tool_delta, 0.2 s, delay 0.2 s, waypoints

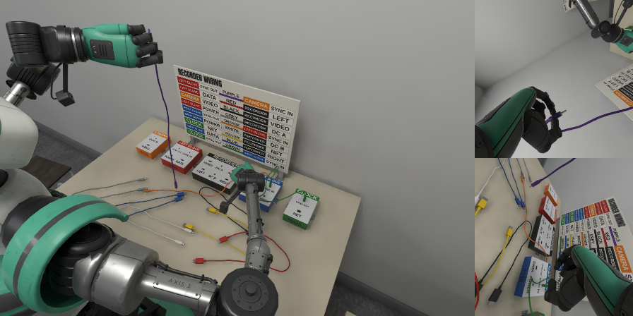R 30 733 597, 38 88 28, -59 0 80, 10, tips 17 29 107, 18 65 108, 7 44 74, -10 40 66, -22 40 59. L -180 245 586, 48 20 85, -87 -1 49, 0, tips 19 -36 106, 21 -54 108, 7 -45 63, -10 -43 56, -22 -42 51. Base. Camera 917, -1 70 71, 100 1 0

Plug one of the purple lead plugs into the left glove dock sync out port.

R501498501500500499501t500499500i500500500m500500500r500500500l500500499 L501497501500500500500t501491496i500511492m500501501r500500500l501501500 B501576500
